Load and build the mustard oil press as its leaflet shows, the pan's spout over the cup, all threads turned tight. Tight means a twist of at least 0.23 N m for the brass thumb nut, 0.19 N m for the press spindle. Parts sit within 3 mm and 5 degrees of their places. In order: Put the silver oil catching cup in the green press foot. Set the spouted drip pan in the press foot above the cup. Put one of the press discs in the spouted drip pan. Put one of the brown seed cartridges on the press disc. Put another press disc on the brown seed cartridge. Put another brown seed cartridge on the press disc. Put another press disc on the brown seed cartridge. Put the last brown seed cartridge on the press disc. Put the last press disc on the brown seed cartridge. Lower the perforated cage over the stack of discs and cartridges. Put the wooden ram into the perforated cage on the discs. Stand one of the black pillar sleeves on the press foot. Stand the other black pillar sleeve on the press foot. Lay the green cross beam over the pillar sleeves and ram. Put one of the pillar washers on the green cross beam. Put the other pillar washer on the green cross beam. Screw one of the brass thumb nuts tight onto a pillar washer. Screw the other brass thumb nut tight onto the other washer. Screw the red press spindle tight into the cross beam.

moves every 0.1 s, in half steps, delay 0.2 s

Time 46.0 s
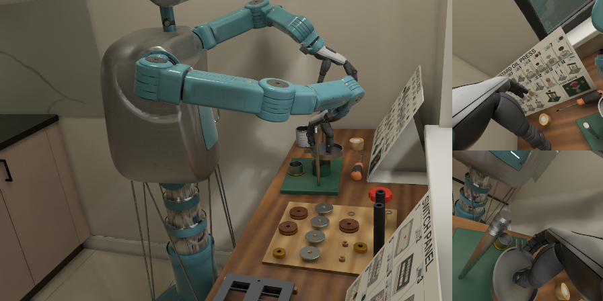C523 R559642577500600501441499581048t515516624i524578625m507579625e521581518 L581604610500600500400500503096t515512623i524395624m506394625e527545678

R492514505500486500500
R497508501500492500500
hold
hold
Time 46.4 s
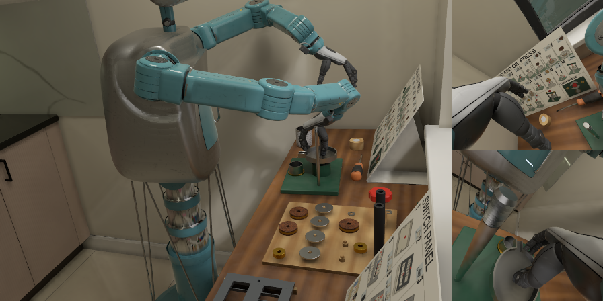C523 R556646579500600500431499573048t515516624i524578625m507579625e521582522 L581604610500600500400500503096t515512623i524395624m506394625e527545678

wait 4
R499502497498502499500
R500506496498504499500
R499512497
R500514500t502518497i500492499m499490497
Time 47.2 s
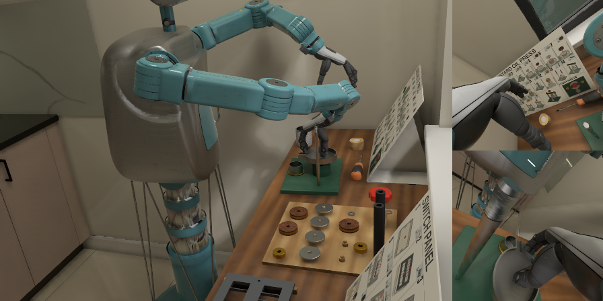C523 R555647578500600500431500573048t515516624i524578625m507579625e521582522 L581604610500600500400500503096t515512623i524395624m506394625e527545678

hold
R500502500
hold
hold
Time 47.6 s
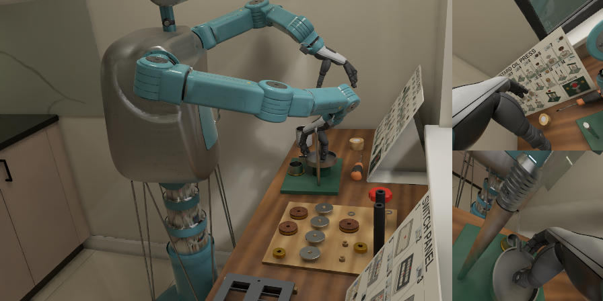C523 R556649578500600500432500573048t515516624i524578625m506578625e521583522 L581604610500600500400500503096t515512623i524395624m506394625e527545678

R500500500t500509499i500496500m500495499
Rt499500500i500499500m500499500
Rt500499500i500501500m500501500
Rt500499500i500502500m500502500
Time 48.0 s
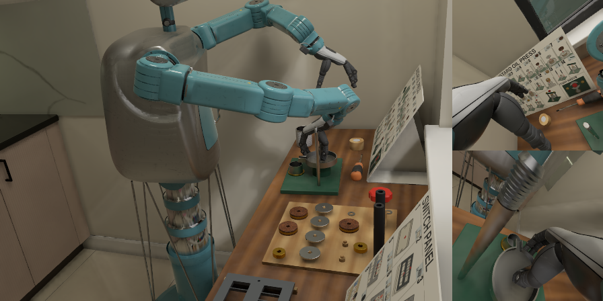C523 R556649578500600500432500573048t515515624i524578625m506579625e521583522 L581604610500600500400500503096t515512623i524395624m506394625e527545678

Rt500499500i500503500m500502500
R500496500t500498500i500503500m500503500
R498478499t500495500i500504500m500504500
R500456500t500496500m500503500
R500438500
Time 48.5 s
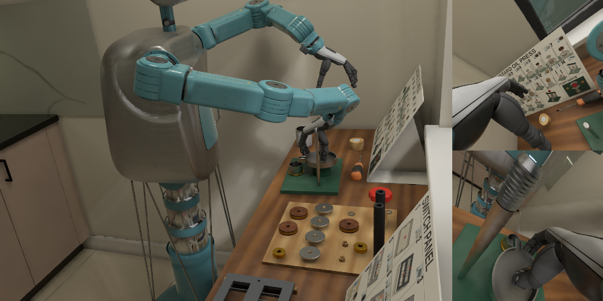C523 R556649578500600500432500573054t515513625i524581625m506581625e521583522 L581604610500600500400500503096t515512623i524395624m506394625e527545678

R500430500502500501500
R500432500
R497442498500502500500e506468478
R483464490500504500500i499500500e502476459
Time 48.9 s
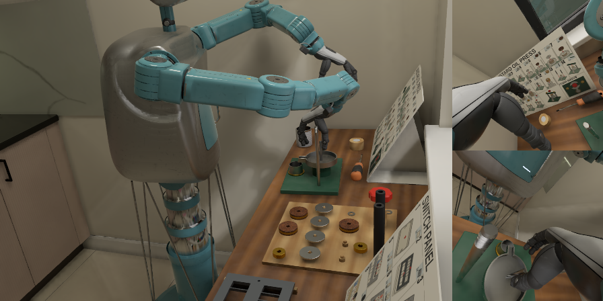C523 R555636578500600500432500573060t515509625i524584625m506584625e522577517 L581604610500600500400500503096t515512623i524395624m506394625e527545678

R463488475500506500500
R440506461502512501500
R422518448502516501500t500501500
R416528437501518503500
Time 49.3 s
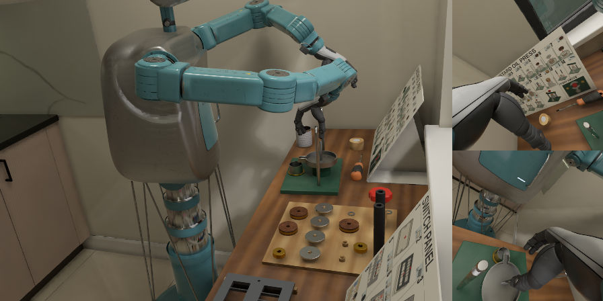C523 R550630575501600500435501576060t515509625i524584625m506584625e521574504 L581604610500600500400500503096t515512623i524395624m506394625e527545678

R425534427499518502500
R451540414499518502500e445510406
R481544404502518501500e444508419
R509544400502518501500e450510437
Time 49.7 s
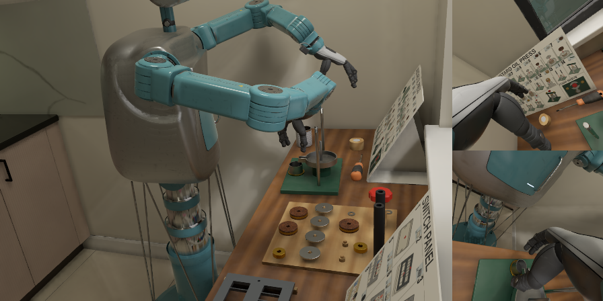C523 R536634563501600500444501583060t515509625i523584625m506584625e514577487 L581604610500600500400500503096t515512623i524395624m506394625e527545678

R530542401499518502500e460510455
R545540403499518502500e471510471
R552540407500516500500e478510482
R552540410500516500500
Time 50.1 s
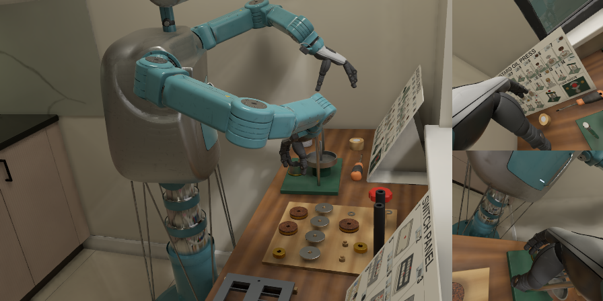C523 R537644541500600500457500590060t515509625i523584625m506584625e502580472 L581604610500600500400500503096t515512623i524395624m506394625e527545678

R548538417498516499500
R536534437
R525528459498504499500
R511516481
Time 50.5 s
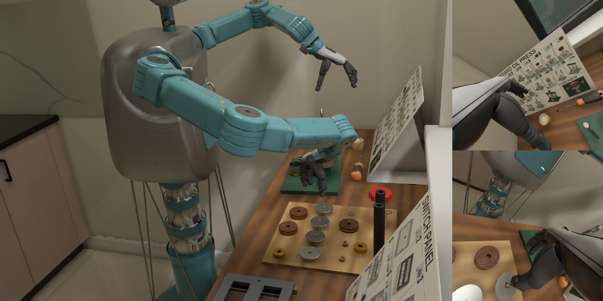C523 R547652523500600501467499594060t515509625i523584625m506584625e499583471 L581604610500600500400500503096t515512623i524395624m506394625e527545678

R504506493
hold
hold
hold
hold
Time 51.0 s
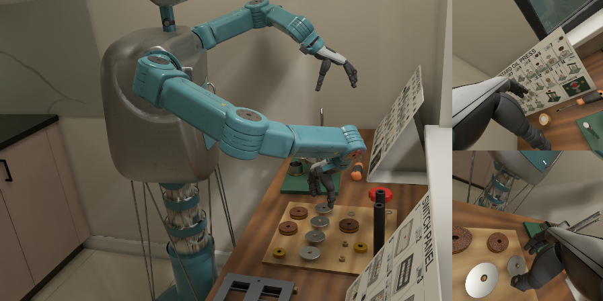C523 R549655519500600500468500595060t515509625i523584625m506584625e500584472 L581604610500600500400500503096t515512623i524395624m506394625e527545678

hold
R502518501
R502534501t500505500i500497500m500497500
R501536503t500502500i500498500m500498500
R500526500t500504500i500498500m500498500
R500514500t500510499i500495500m500495499
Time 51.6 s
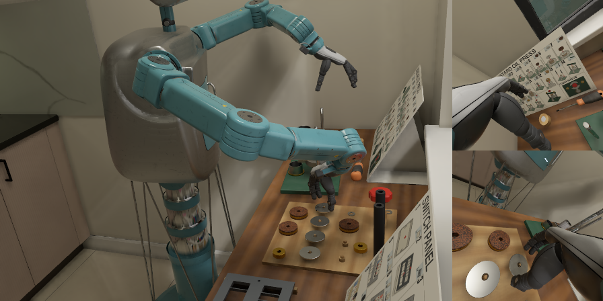C523 R550660519500600500468500595057t515511625i523583625m506583625e500586474 L581604610500600500400500503096t515512623i524395624m506394625e527545678

R500506500t500503500i500498500m500498500
Rt500498500i501500500m501500500
Rt500495500i500502500m500502501
hold
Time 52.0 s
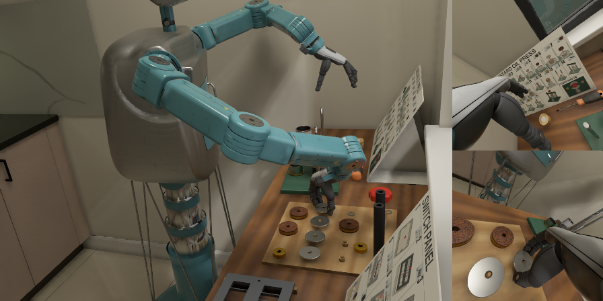C523 R550662519500600500468500595048t515516624i523579625m506579625e500587475 L581604610500600500400500503096t515512623i524395624m506394625e527545678

Rt500505500i500495500m500495500
Rt500505500i500495500
Rt500505500i500495500m500495500
Rt500501500i500495500m500495500
Rt500503500i500498500m500499500
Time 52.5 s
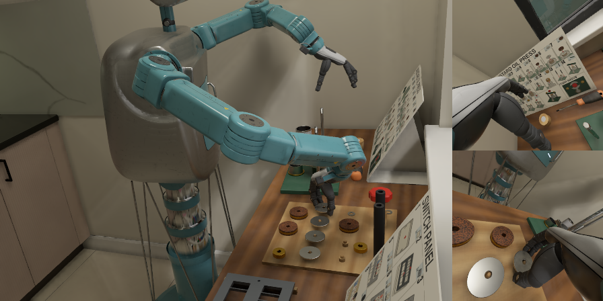C523 R550662519500600500468500595046t515516624i524577626m506577625e500587475 L581604610500600500400500503096t515512623i524395624m506394625e527545678

Rt500508499i500497499m500497499
Rt501514498i499496499m500496498
hold
R500494500t501513498i499494499m500494499
R500482500i500493499
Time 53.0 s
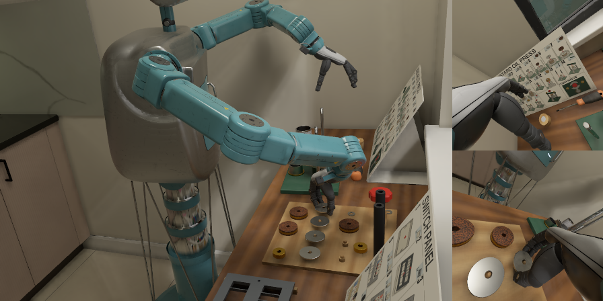C523 R550662519500600500468500595043t515518624i524576625m506576625e500587475 L581604610500600500400500503096t515512623i524395624m506394625e527545678

R502472501500504500500
R501470503500510500500e496480484
R512468512500514500500
R527466526500514500500
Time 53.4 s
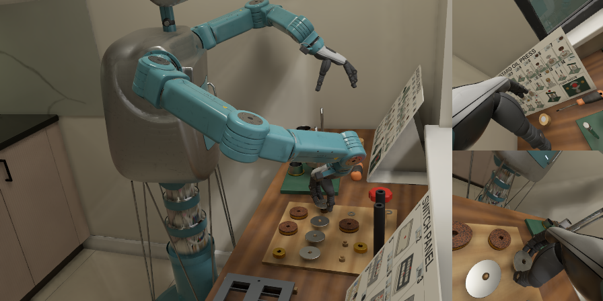C523 R550658519500600500471500596043t515518624i524576625m506575625e500585472 L581604610500600500400500503096t515512623i524395624m506394625e527545678

R534466537502518501500
R534472537502528501500
R531478533500536500500
R535478535500538500500
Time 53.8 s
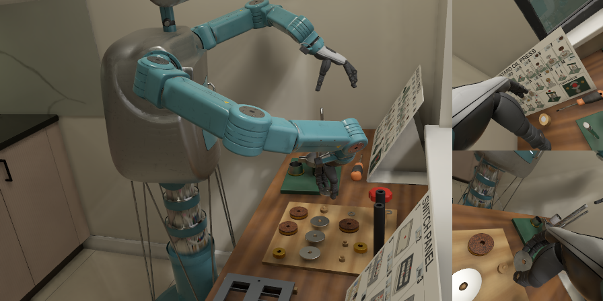C523 R555652525500600500482500598043t515518624i524576625m506575625e502583473 L581604610500600500400500503096t515512623i524395624m506394625e527545678

R538474542501538498500
R540472545501540498500e517480510
R542472547500540500500
R545470549500538500500
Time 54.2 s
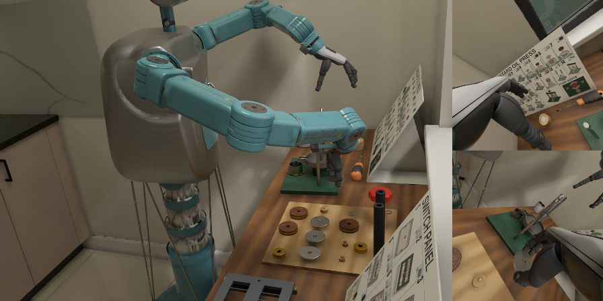C523 R562647533500600500509500600043t515518624i524576625m506575625e504581475 L581604610500600500400500503096t515512623i524395624m506394625e527545678

R542472551501538498500
R535472550501540498500
R526474546500540500500
R521474546500538500500
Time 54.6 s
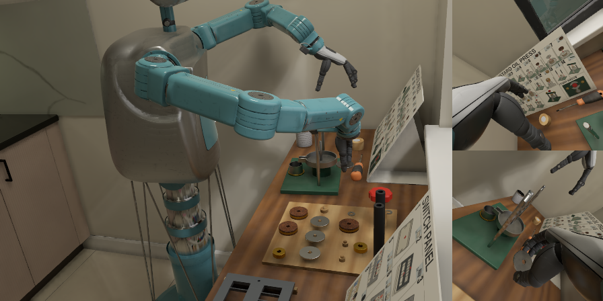C523 R571641543500600500537500593043t515518624i524576625m506575625e508576479 L581604610500600500400500503096t515512623i524395624m506394625e527545678

R516474547500538500500e521462522
R507472551501540498500
R495472555500540500500
R480474556500540500500
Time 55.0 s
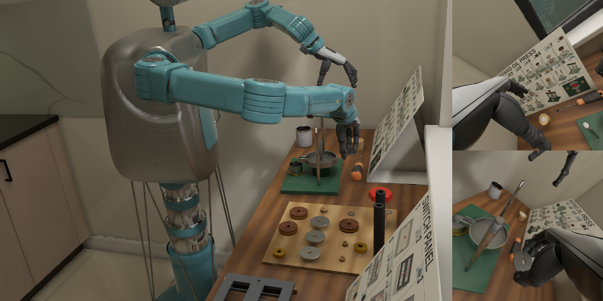C523 R575635554500600500564500577043t515518624i524576625m506575625e513568484 L581604610500600500400500503096t515512623i524395624m506394625e527545678

R468476553500540500500
R457478548500540500500
R455484543502540501500
R459488536503540499500
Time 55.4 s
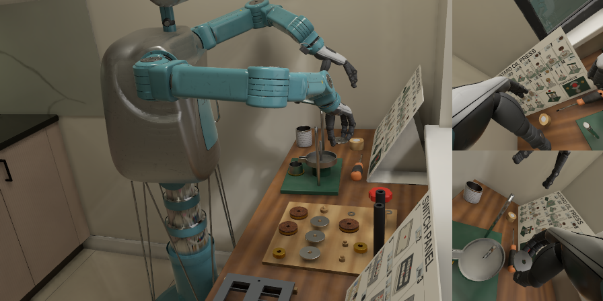C523 R571631563500600499580500559043t515518624i524576625m506575625e516564487 L581604610500600500400500503096t515512623i524395624m506394625e527545678

R461496533500536500500
R461502533500532500500
R466510529500526500500
R478520517500520500500e509512527
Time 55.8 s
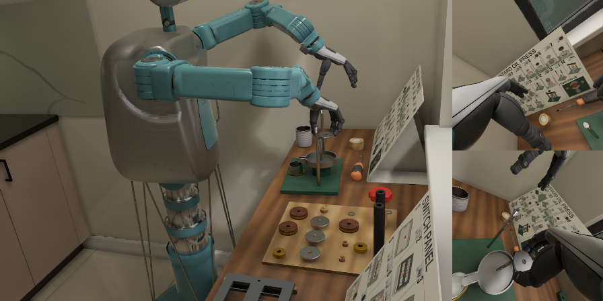C523 R561629572500600500594500534043t515518624i524576625m506575625e519566494 L581604610500600500400500503096t515512623i524395624m506394625e527545678

R490520508500512500500
hold
hold
hold
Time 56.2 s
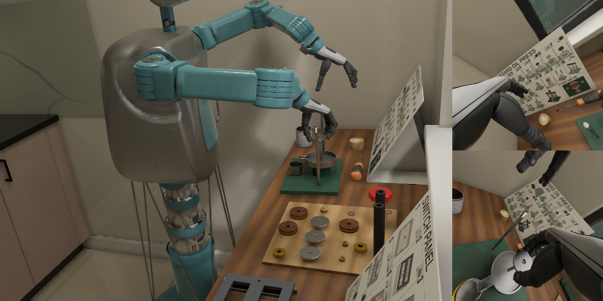C523 R558632574501600500597499524043t515518624i524576625m506575625e520568498 L581604610500600500400500503096t515512623i524395624m506394625e527545678

hold
Rt502512498i498493499m500494498
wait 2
R501506498
R504510498
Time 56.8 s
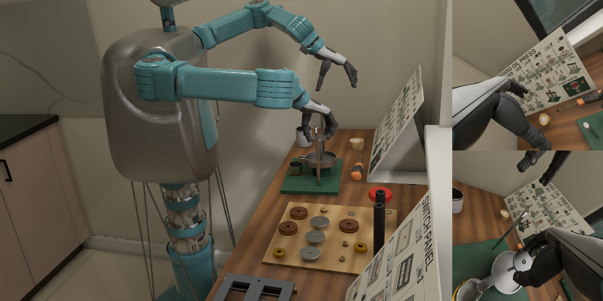C523 R558632574501600500597499524043t516518624i523576625m506575625e520568498 L581604610500600500400500503096t515512623i524395624m506394625e527545678

R505510496
R505508496
R504508498
R503508499
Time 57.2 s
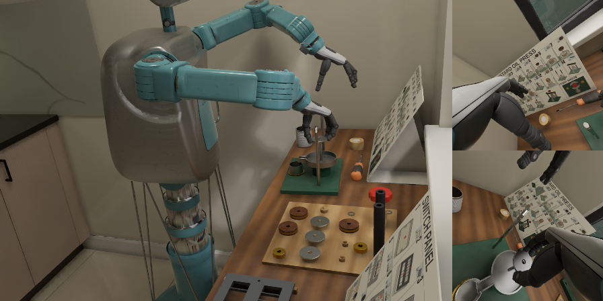C523 R559634574500600500597499524043t516517624i523576625m506575625e520569497 L581604610500600500400500503096t515512623i524395624m506394625e527545678

R502510501
R499516502
R497528501
R497538501t500512498i500494499
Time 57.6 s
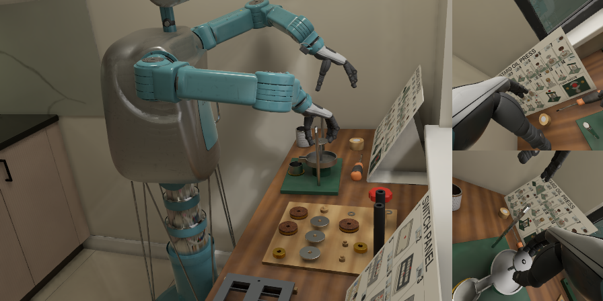C523 R559635574500600500597500524043t516517624i523576625m506575625e520570497 L581604610500600500400500503096t515512623i524395624m506394625e527545678

R500546500
R500546500
R500540500e498518508
R500528500
